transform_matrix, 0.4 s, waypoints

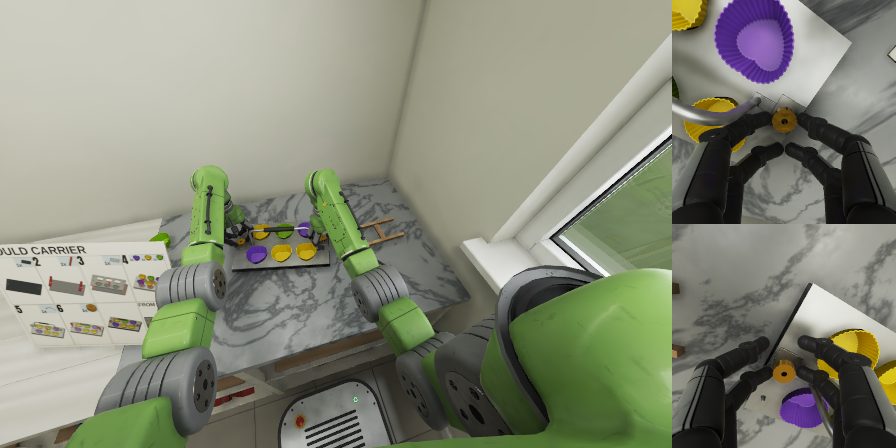R 575 -126 41, 1 0 -100, -28 96 0, 29, tips 18 -23 147, 18 23 147, -18 21 145, -18 -21 144. L 674 165 42, 0 0 -100, -29 96 0, 25, tips 18 20 147, 18 -21 147, -18 -7 143, -18 9 143. Base. Head -17 49. Camera 110 -23 678, 63 -19 -76, -29 -96 0
right matrix: -0.960 -0.281 0.009 0.575 -0.281 0.960 0.001 -0.126 -0.009 -0.001 -1.000 0.041; gripper: 0.029; thumb: 0.018 -0.023 0.147; index: 0.018 0.023 0.147; middle: -0.018 0.021 0.145; ring: -0.018 -0.021 0.144
left matrix: -0.957 -0.289 -0.001 0.674 -0.289 0.957 0.000 0.165 0.001 0.001 -1.000 0.042; gripper: 0.025; thumb: 0.018 0.020 0.147; index: 0.018 -0.021 0.147; middle: -0.018 -0.007 0.143; ring: -0.018 0.009 0.143
base: 0.000 0.000 0.000
head: -0.295 0.853

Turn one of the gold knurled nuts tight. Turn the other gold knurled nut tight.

right matrix: -0.923 -0.386 0.002 0.576 -0.386 0.923 -0.001 -0.128 -0.002 -0.001 -1.000 0.041; gripper: 0.030; middle: -0.018 0.023 0.147; ring: -0.018 -0.023 0.147
left matrix: -0.921 -0.389 -0.003 0.673 -0.389 0.921 0.000 0.167 0.002 0.001 -1.000 0.041; gripper: 0.030; thumb: 0.018 0.023 0.147; index: 0.018 -0.024 0.147; middle: -0.018 -0.021 0.146; ring: -0.018 0.022 0.146
